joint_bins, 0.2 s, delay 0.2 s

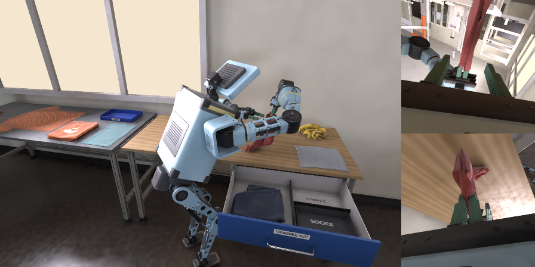R joints 125 22 -73 80 108 -100 132, 526 -57 471, -11 28 -95, -93 -37 0, 6. L joints 99 53 -83 123 125 0 131, 492 28 430, 36 -93 0, 93 36 0, 65. Torso joints 395. Base. Camera -472 -1144 1031, 36 82 -44, 91 -42 -3

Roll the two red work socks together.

128 127 128 129 127 128 129 16 128 128 128 128 128 128 128 150 128 128 128 128
